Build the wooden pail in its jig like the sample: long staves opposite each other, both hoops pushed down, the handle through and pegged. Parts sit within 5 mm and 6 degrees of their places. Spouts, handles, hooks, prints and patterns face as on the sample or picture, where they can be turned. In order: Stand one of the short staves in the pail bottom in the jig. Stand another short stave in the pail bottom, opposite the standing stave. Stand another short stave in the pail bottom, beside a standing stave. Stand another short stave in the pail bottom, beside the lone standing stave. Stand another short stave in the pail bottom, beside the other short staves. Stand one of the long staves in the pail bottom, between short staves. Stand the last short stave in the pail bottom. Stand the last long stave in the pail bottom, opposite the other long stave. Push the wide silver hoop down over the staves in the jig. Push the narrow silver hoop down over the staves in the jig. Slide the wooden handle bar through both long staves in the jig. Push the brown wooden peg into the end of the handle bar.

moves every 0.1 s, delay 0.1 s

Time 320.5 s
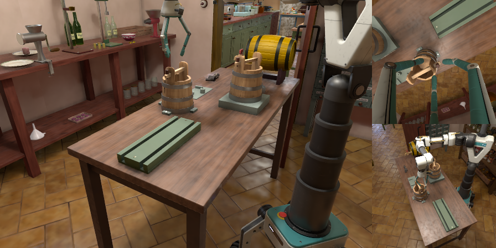C527 R486558528500600501400500501073t500455700i536522701m464522700e556500586

hold
hold
Rt500501500
Ri499499500m500499500
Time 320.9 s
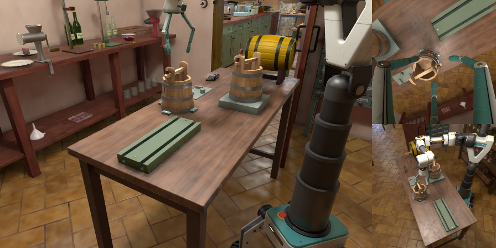C527 R488555527500600501400500501092t500448699i545527700m455527699e556499586

hold
hold
hold
hold
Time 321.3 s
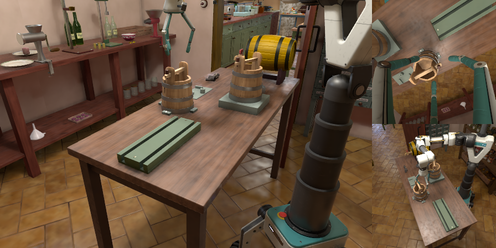C527 R488555527500600501400500501091t500448699i544526700m455526699e556499586

hold
hold
hold
hold
